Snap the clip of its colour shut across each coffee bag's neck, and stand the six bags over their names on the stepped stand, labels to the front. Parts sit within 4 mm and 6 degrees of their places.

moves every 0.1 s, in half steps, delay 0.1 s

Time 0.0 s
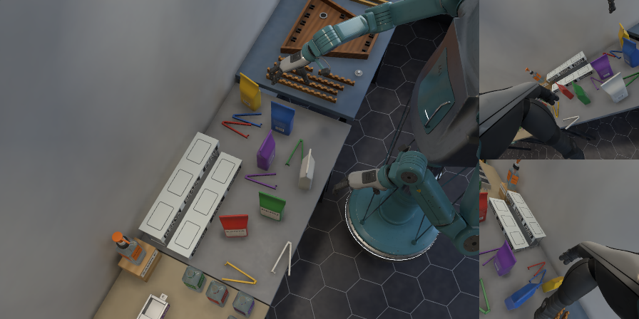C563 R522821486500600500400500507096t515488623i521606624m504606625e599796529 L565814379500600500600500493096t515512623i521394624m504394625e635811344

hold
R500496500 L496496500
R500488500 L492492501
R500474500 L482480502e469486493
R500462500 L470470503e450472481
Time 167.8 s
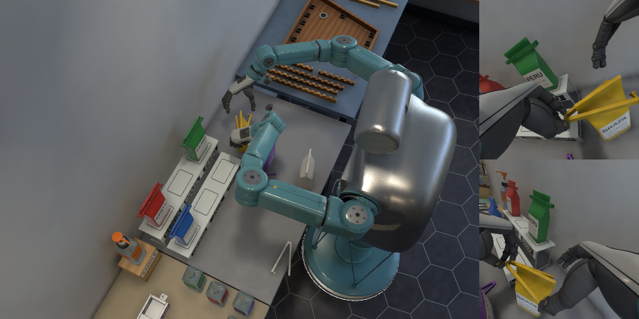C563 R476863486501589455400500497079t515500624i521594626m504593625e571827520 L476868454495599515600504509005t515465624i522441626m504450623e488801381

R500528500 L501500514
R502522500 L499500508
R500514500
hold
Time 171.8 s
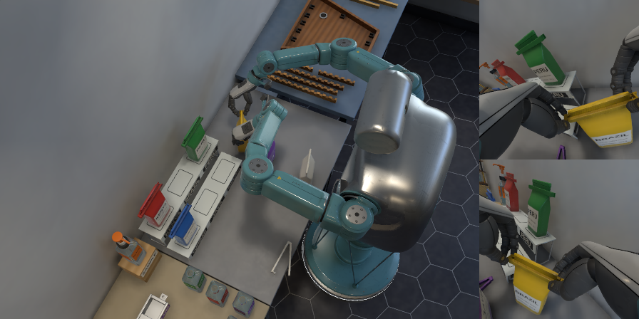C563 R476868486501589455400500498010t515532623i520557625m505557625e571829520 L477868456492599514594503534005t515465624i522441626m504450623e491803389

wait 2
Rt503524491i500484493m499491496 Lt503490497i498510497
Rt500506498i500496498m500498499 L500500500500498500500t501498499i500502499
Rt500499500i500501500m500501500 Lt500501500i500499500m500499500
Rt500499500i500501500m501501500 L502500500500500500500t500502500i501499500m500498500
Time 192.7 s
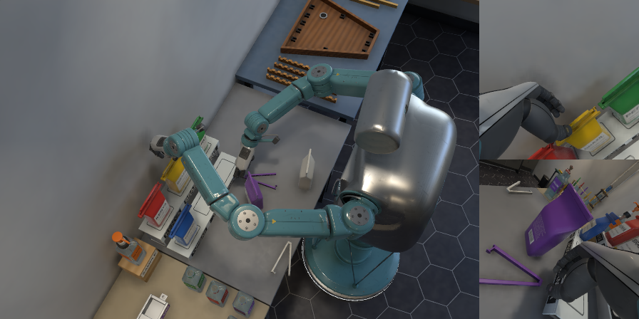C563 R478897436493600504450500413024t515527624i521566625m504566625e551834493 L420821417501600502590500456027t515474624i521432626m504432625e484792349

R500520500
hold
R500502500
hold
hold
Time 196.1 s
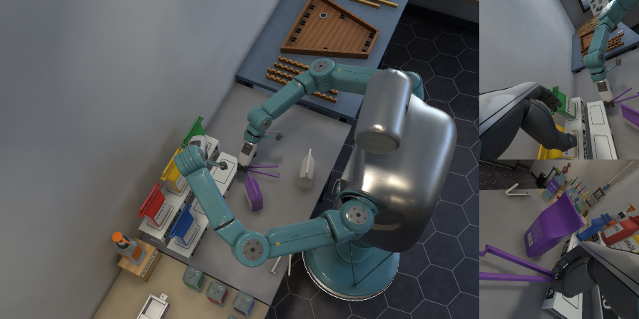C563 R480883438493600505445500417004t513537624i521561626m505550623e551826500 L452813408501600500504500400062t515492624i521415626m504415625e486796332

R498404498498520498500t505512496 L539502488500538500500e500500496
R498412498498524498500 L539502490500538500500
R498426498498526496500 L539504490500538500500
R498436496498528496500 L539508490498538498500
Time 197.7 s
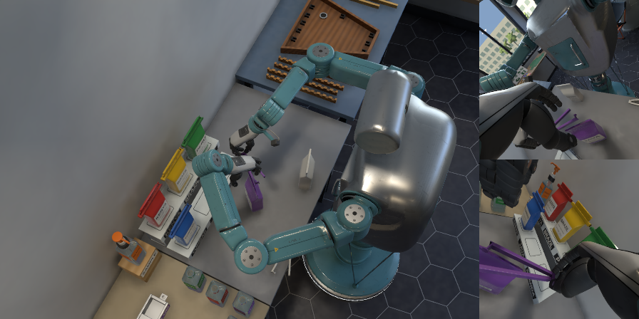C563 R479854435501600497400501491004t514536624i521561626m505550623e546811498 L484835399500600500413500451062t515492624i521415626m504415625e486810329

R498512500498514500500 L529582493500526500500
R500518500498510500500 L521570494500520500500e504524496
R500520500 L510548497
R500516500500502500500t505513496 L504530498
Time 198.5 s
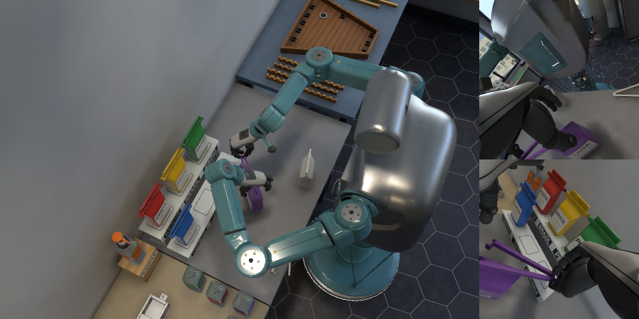C563 R478858435501600495400501501004t516536624i521561626m505550623e546813497 L489854398500600500405500468062t515492624i521415626m504415625e487816329

R502500500500502500500 Lt501499500i500501500m500501500
R502502502500504500500
R504504504500506502500
R505506507500508504500
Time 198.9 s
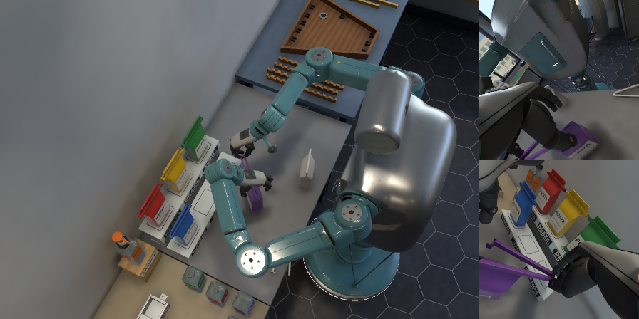C563 R478858436501600495400501503004t516536624i521561626m505550623e546814497 L489854398500600500405500468060t515491624i521415626m504416625e487816329

R507508507500508504500
R505514507498508502500
R502522504
R500528502500502500500
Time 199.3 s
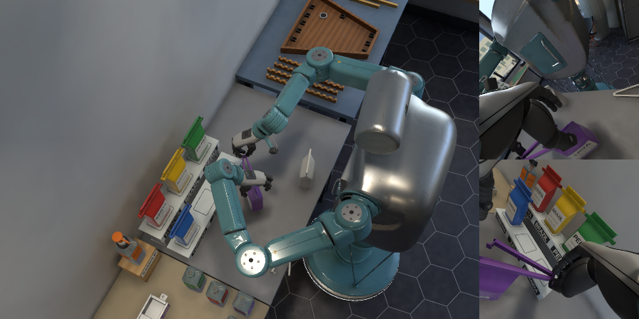C563 R480861437498600494400499508004t516536624i521561626m505550623e547816498 L489854398500600500405500468060t515491624i521415626m504416625e487816329

R500530500
R502530496
R503522492500498500500e498506496 L502504500
R503514486 L504510500
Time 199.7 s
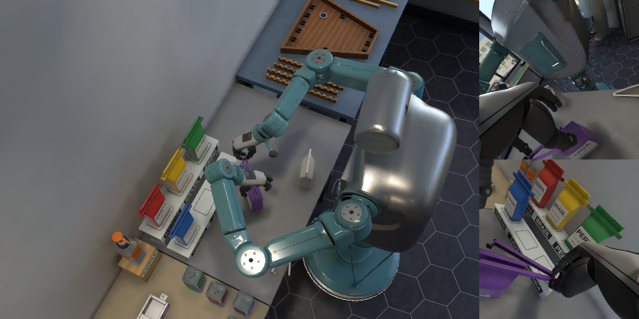C563 R480867436499600495400499509004t516536624i521561626m505550623e548819497 L489854398500600500405500468060t515491624i521415626m504416625e487816329

R504504480500496500500 L506518503
R505502474500494500500 L506524503
R505500474500494500500 L504528502
R505502474500494500500 L502530500
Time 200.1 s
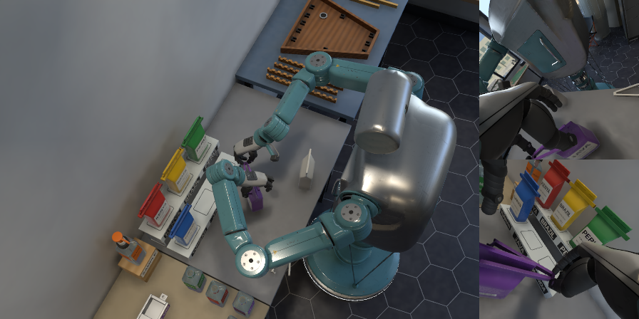C563 R481868432499600495400499505004t516536624i521561626m505550623e546819495 L490858398500600500405500468060t515491624i521415626m504416625e488819328

R507500475500494500500 L500532500
R507500475 L500532500
R504500480500496500500 L500532500
R501500488 L500528500
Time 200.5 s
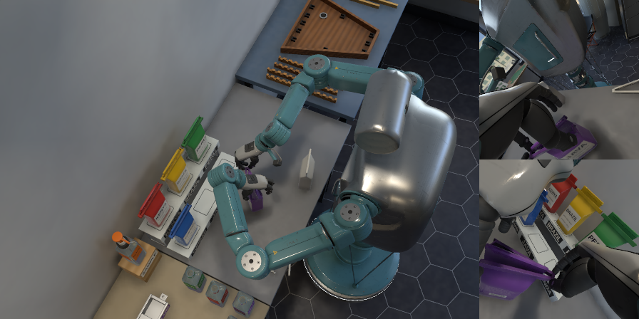C563 R482868427499600495400499502004t516536624i521561626m505550623e545820492 L490864399500600500405500468060t515491624i521416626m504416625e488821328

R501500494 L500522500
L500514500
hold
hold
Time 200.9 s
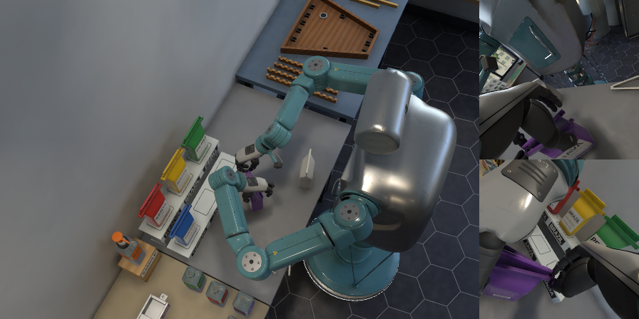C563 R482868426499600495400499501004t516536624i521561626m505550623e545820492 L490868399500600500405500468060t515491624i521415626m504416625e489823328

L500500500
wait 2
R500500500500498500500 L500500500500502500500t500495500i500504500m500505500
hold
R500500500500496500500 Lt500495500i500504500m500505500
R500500500500494500500 L500500498t500496500i500505500m500505500
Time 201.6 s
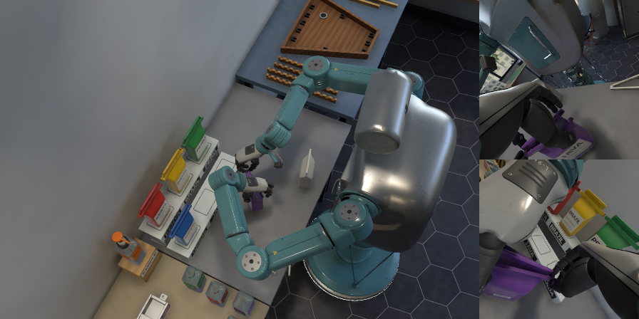C563 R482868426499600495400499499004t516536624i521561626m505550623e545820492 L490869399500600500405500469052t516486624i521419626m504420625e489823328

R500500500500494502500 Lt500496500i500505500m500505500
R500500500500492502500 Lt499496500i501505500m500505500
R500500500500490500500 Lt499496500i501506500m500505500
R500500500498492500500 Lt500496500i500506500m500505500
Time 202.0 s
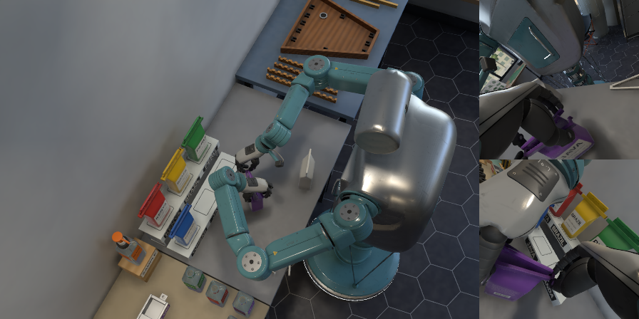C563 R482868426499600495400498494005t516536624i521561626m505550623e545820493 L490869398500600500405500469042t515482624i521425626m504426625e489823328

R500498500498492502500 Lt500496500i500506500m500505500
R500500500500494502500 Lt500496500i500506500m500505500
R500500500500496500500 Lt500496500i500506500m500505500
R500500498500498500500 Lt500496500i500506500m500505500
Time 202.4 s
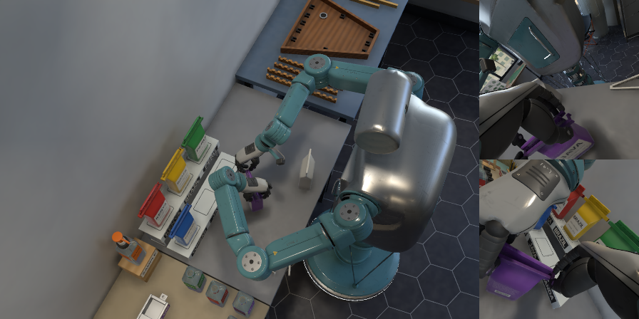C563 R482868426498600494401497489005t516536624i521561626m505550623e546820494 L490869398500600500405500469030t515478624i521432626m504432625e489823328

Lt500495500i500506500m500505500
R500500500 Lt500495500i500506500m500505500
Lt500495500i500507500m500505500
Lt499500500i500502499m500505500
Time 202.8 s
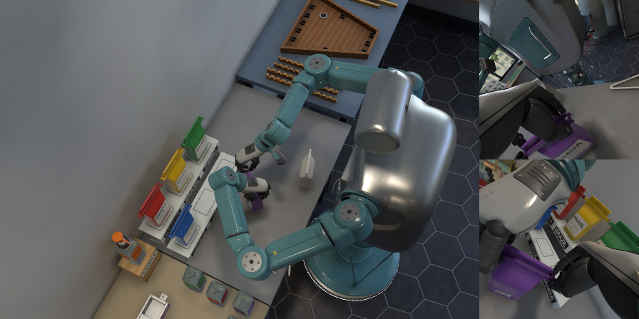C563 R482868426498600494401497489005t516536624i521561626m505550623e546820494 L490869398500600500405500469020t515474625i521439626m504438625e489823328

Lt500501500m500505500
Lt501491498i499507498m500502499
Lt502475493i499516495m500505497
Lt504462484i498524490m500509494
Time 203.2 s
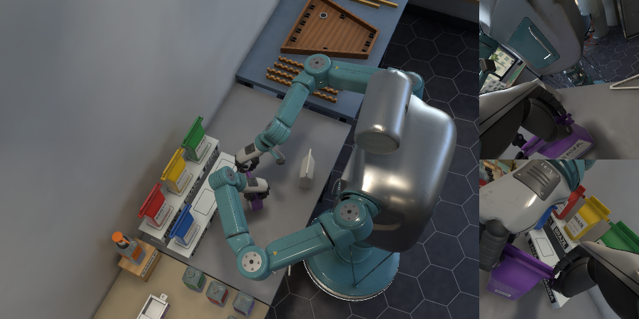C563 R482868426498600494401497489005t516536624i521561626m505550623e546820494 L490869398500600500405500469016t515472624i521441625m504440625e489823328

Lt505460481i498526487m500512494
Lt505461481i497527487m500513494
L500500500t504464482
Lt504465483i496526487
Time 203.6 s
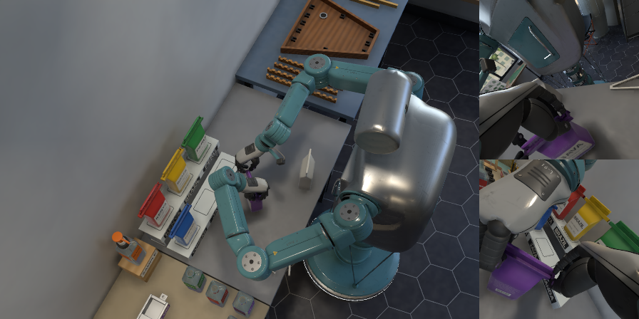C563 R482868426498600494401497489005t516536624i521561625m505550623e546820494 L490869398500600500405500469010t515467623i522443625m503442624e489823328

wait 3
Rt502508497i499491497 Lt503475490i498518492m501507496
Rt500502499i500498499 Lt501494498i500504498m500502499
Rt500499500i500501500m500501500 Lt500501500i500499500m500499500
Rt501499500i500502500m500502500 Lt500501500i501499500m500499500
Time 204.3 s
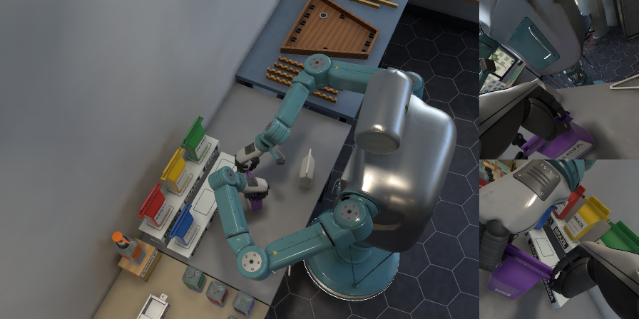C563 R482868426498600494401497489006t515535624i521562626m505550623e546820494 L490869398500600500405500469012t515469624i521442625m503441624e489823328

R500496504t501498500i500502500m500503500 Lt500501500i500498500m500498500
R497492512t501498500i500502500m500503500 Lt500502500i500498500m500498500
R494480519t500493500i500506500m500511501 L497500506t500505500i500492500m500493500
R491470525t500492500i500506500m500514502e504476517 L495502514500502500500i500492500m501494500
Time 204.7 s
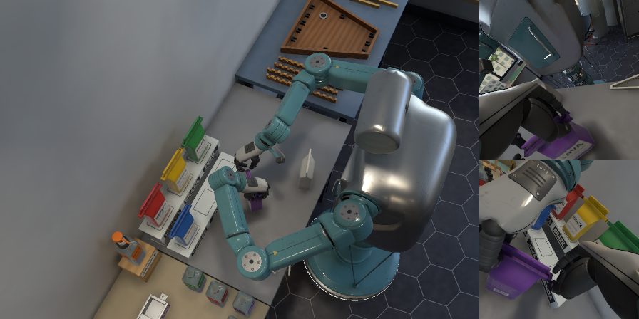C563 R481866428498600494401497489013t516532624i521565626m505554623e547819496 L490869399500600500405500469018t515472624i521439625m503438624e489823329

R492462523t499494500i500504500m500513502 L491502525t500502501i500494500m501495501
R494462519i500501500 L488502535
R497470514m500504501 L486502541500502500500
R497480510 L486502539
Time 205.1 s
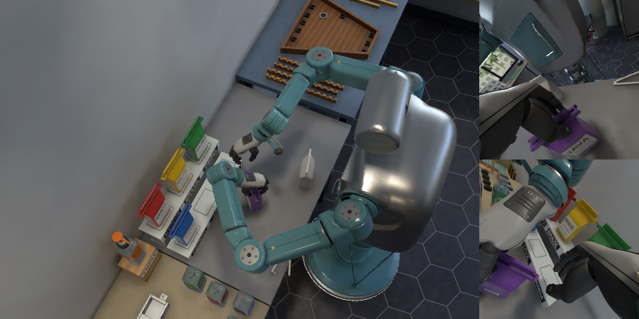C563 R480859432498600494401497489027t515526624i521569626m505567625e547814498 L488869405500600500405500470026t515474625i521433625m504433625e487824336

R498490504 L489502531e493494529
L494500519
L497500510
hold
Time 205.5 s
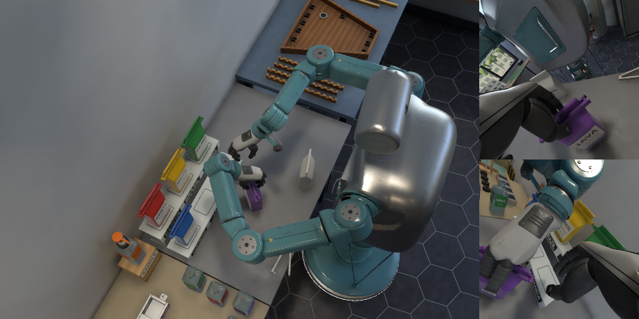C563 R480857432498600494401497489028t515526624i521569626m505568625e547813498 L486869410500600500404500471026t515474625i521433625m504433625e486823341

hold
hold
Lt500495500i500503500m501503500
Lt500493500i500505500m501505500
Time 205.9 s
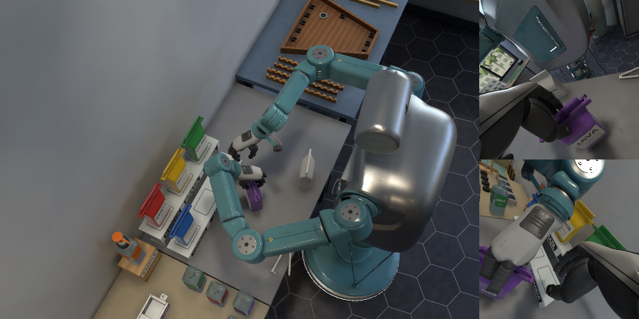C563 R480858432498600494401497489028t515526624i521569626m505568625e547813498 L486869410500600500404500471025t515473625i521433625m504434625e486823341

Lt500493500m500505500
Lt500494500i500505500m500505500
Lt500494500i500505500m500505500
Lt500500499i500505500m500501500
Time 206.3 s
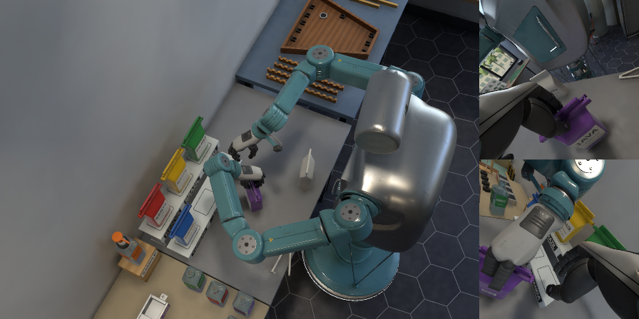C563 R480858432498600494401497489028t515526624i521569626m505568625e547813498 L486869410500600500404500471013t515467625i521439626m504439626e486823341

Lt501494498i499503499m500502499
Lt501487495i499506497m500504497
Lt502480493i499509496m500506497
Lt502480493i500511496
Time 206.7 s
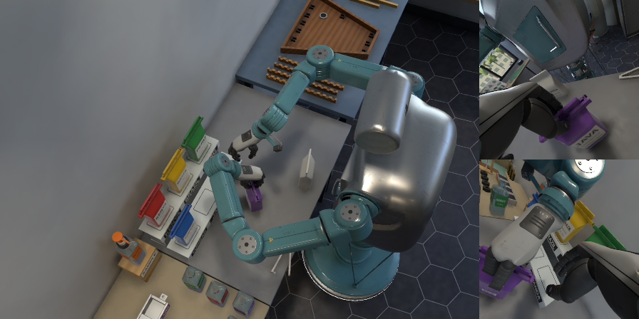C563 R480858432498600494401497489028t515526624i521569626m505568625e547813498 L486869410500600500404500471011t515466624i521440625m504439625e486823341

L500498500
L500494500
L500490500i499511496
L500486500
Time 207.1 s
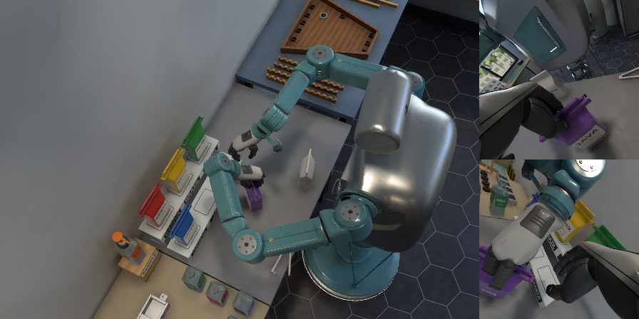C563 R480858432498600494401497489028t515526624i521569626m505568625e547813498 L486868410500600500404500470011t515465624i522440625m504439625e485823341

L500482500
L500470500
L498460500500496500500
L494454499500490500500
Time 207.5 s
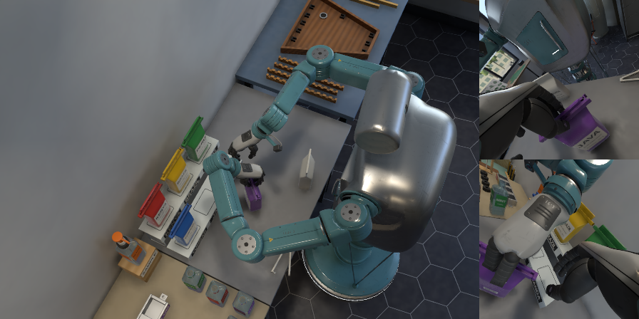C563 R480858432498600494401497489028t515526624i521569626m505568625e547813498 L486863410500600500405500470011t515465624i521440625m504439625e485820340

L488454499502484500500
L484454498500478500500
L482458498500474500500
L478464498500468500500
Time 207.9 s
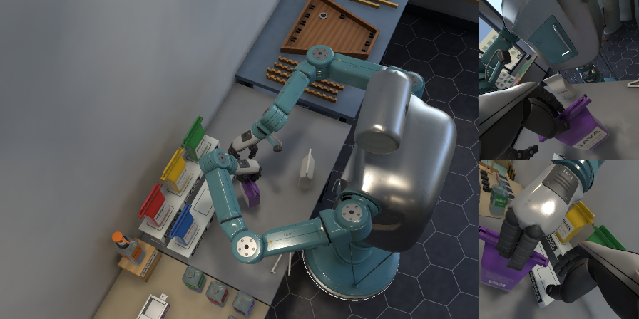C563 R480858432498600494401497489028t515526624i521569626m505568625e547813498 L483854409500600500410500456011t515465624i521440625m504439625e485817338

L476468498500464500500
L476472498500462500500
L474476499500460500500e505484472
L474480499502460500500e505484474
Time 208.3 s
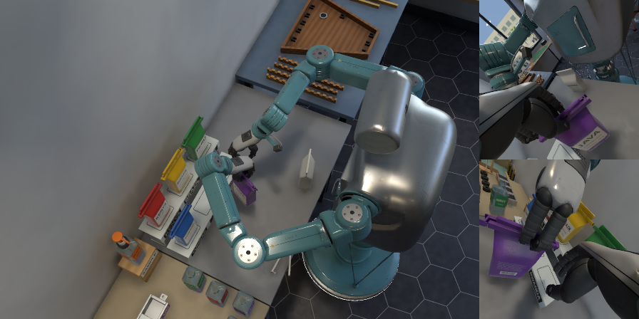C563 R480858432498600494401497489028t515526624i521569626m505568625e547813498 L478848409500600500425500434011t515465624i521440625m504439625e486814333

L474484497502460500500e507488475
L474486497500462500500e506492479
L474488497500462500500e506492479
L474490497500460500500
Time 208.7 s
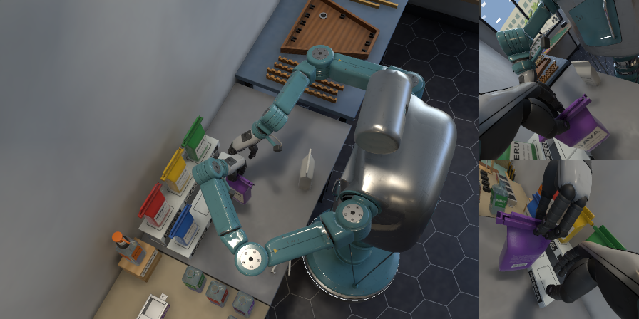C563 R480858432498600494401497489028t515526624i521569626m505568625e547813498 L472845409500600500450500414011t515465624i521440625m504439625e487812328

L474490497500460500500
L474492497500460500500
L474494499502462500500
L474496499502462500500
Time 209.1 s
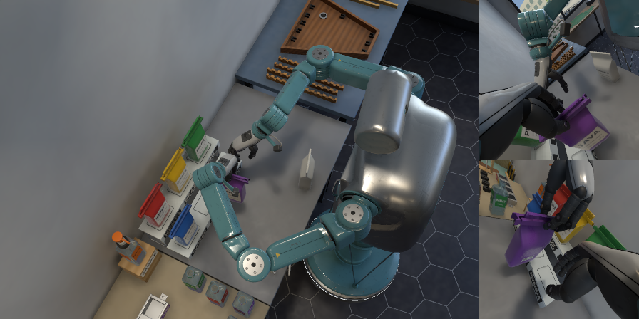C563 R480858432498600494401497489028t515526624i521569626m505568625e547813498 L467844408500600500473500404011t515465624i521440625m504439625e488811324

L474496497500462500500
L474496497500460500500
L474496497500460500500
L474498497500460500500
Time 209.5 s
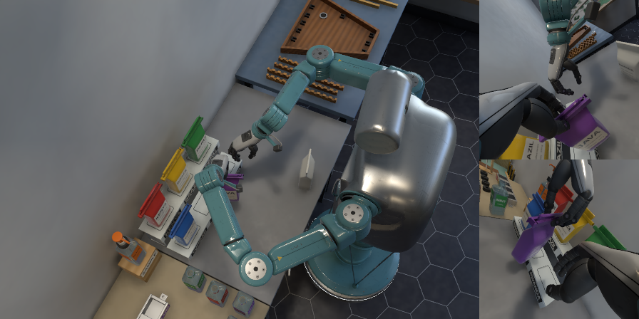C563 R480858432498600494401497489028t515526624i521569626m505568625e547813498 L461843408500600500504500400011t515465624i521440625m504439625e490810321

L474498497500462500500
L474498497500462500500e503488492
L474500499500460500500
L474500499500460500500
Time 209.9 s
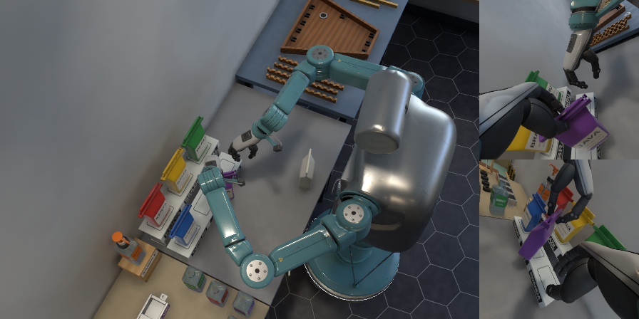C563 R480858432498600494401497489028t515526624i521569626m505568625e547813498 L456843407500600500529500404011t515465624i521440625m504439625e490808320

L474500497500460500500
L474500497500462502500
L476502498500462502500
L476502500500460500500
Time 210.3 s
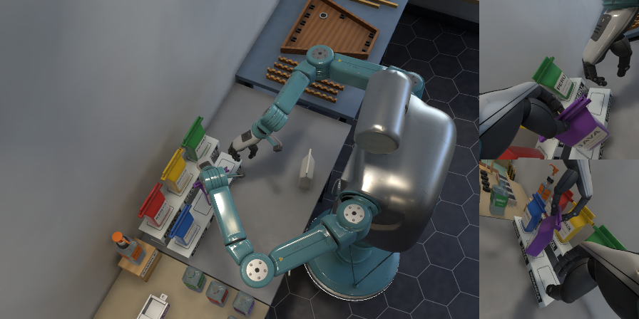C563 R480858432498600494401497489028t515526624i521569626m505568625e547813498 L451844407500600500554500416011t515465624i521440625m504439625e490808320

L474502499500460500500
L474504497500460500500
L474504497500462500500
L476506498500464500500
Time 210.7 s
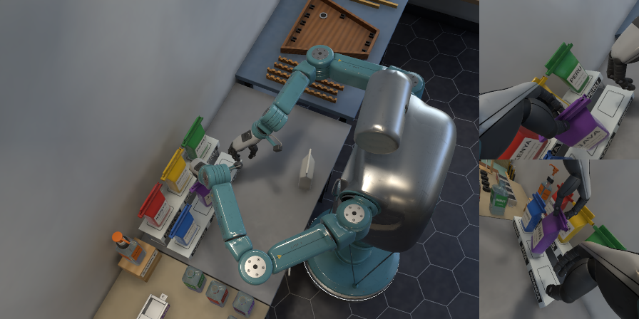C563 R480858432498600494401497489028t515526624i521569626m505568625e547813498 L445844406500600500576500435011t515465624i521440625m504439625e489808322

L478508500500468500500
L482512498500474500500
L486512499500478500500e497498508
L490514499500484502500
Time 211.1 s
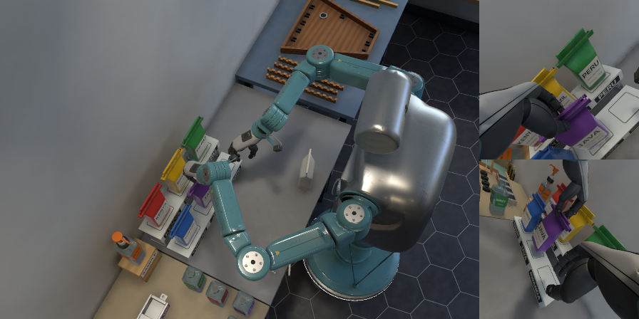C563 R480858432498600494401497489028t515526624i521569626m505568625e547813498 L441847406500600501587500451011t515465624i521440625m504439625e488809325

L494514499500490502500
L498516500500494500500
L500514500
L500510500
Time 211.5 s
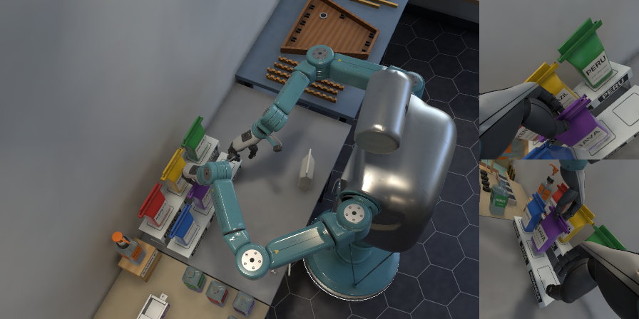C563 R480858432498600494401497489028t515526624i521569626m505568625e547813498 L441850406500600501590500456011t515465624i521440625m504439625e487809326

hold
hold
hold
L500502500
L500506500
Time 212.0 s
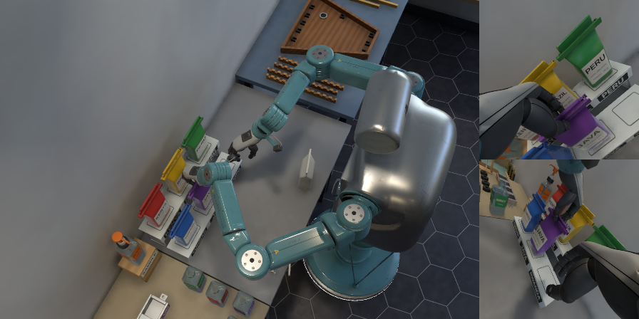C563 R480858432498600494401497489028t515526624i521569626m505568625e547813498 L441851406500600501590501456011t515465624i521440625m504439625e488810326

L500514500t501482494i499512496m501507497
L500516500
L500518500
L500516500
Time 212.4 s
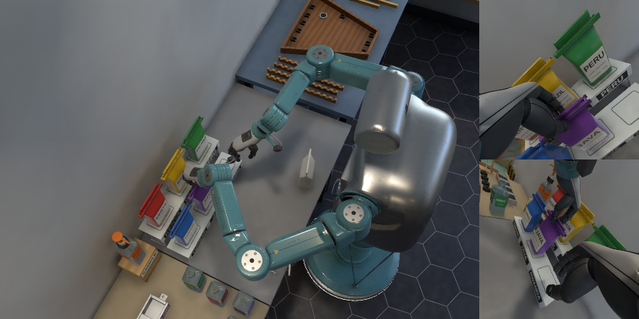C563 R480858432498600494401497489028t515526624i521569626m505568625e547813498 L440854406500600501590501456011t514466624i521440625m505439625e488811326

L500512498
L502508498
L504506498
L504506498
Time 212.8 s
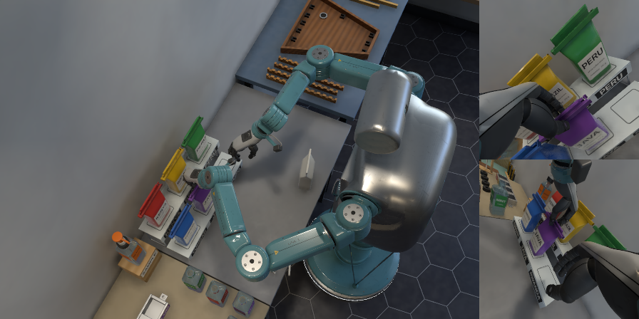C563 R480858432498600494401497489028t515526624i521569626m505568625e547813498 L441856406500600501590501456011t514466624i521440625m505439625e488812325

hold
L500502500
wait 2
L500502500t501491498i500506498m500503499
L500502500500498500500t500501500i500501500m500501500
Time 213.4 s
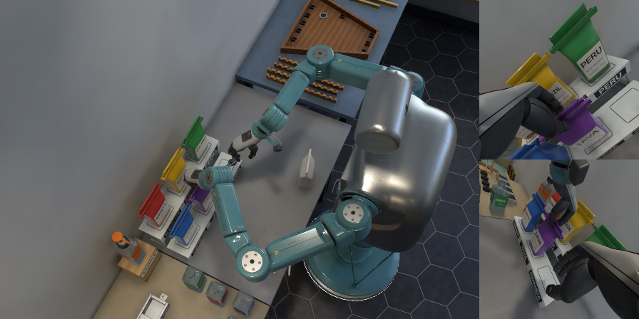C563 R480858432498600494401497489028t515526624i521569626m505568625e547813498 L441857406500600501590501456011t514466624i521440625m505439625e488812325

Li500499500m500499500
L500500500500500500500t500501500i500498500m500498500
Lt500501500i500497500m500497500
L500498500t500502500i500497500m500497500
